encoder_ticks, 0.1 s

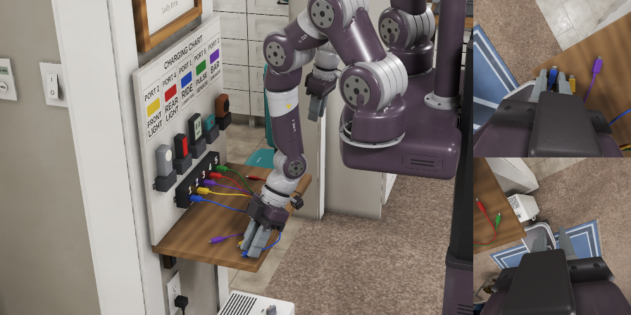R joints 34 3 78 85 53 6 -77, 348 -347 130, 18 -3 -98, -18 -98 -1, 27. L joints -22 32 86 68 61 -33 13, 353 191 17, 32 37 -87, 77 -64 0, 23. Torso joints 913. Base. Camera -161 1501 983, 34 -82 -46, -93 -36 -4
2438,2078,2933,3020,2653,2121,1177,27,1798,2408,3026,2826,2743,1676,2191,23,913,0,0,2048

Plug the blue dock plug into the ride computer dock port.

2437,2078,2933,3020,2653,2120,1177,27,1799,2407,3026,2826,2743,1676,2191,0,913,0,0,2048
